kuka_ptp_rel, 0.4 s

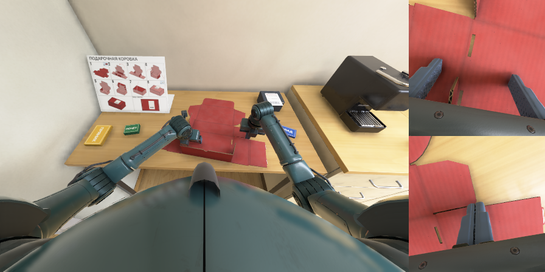R joints 28 15 -21 84 18 -96 30, 527 -221 827, 19 -3 -98, -21 -98 -1, 0. L joints 34 18 -53 89 23 -79 39, 512 71 818, 39 -8 -92, -20 -98 0, 96. Torso joints 450. Base. Head 0 52. Camera 102 0 1371, 62 0 -79, 0 -100 0

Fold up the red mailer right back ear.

R: PTP_REL {A1 2.40, A2 -0.33, A3 -1.71, A4 -8.37, A5 -3.19, A6 6.08, A7 -1.28}
R: GRIP(5.0)
L: PTP_REL {A1 0.17, A2 -0.24, A3 -0.04, A4 -0.53, A5 0.06, A6 0.09, A7 -0.13}
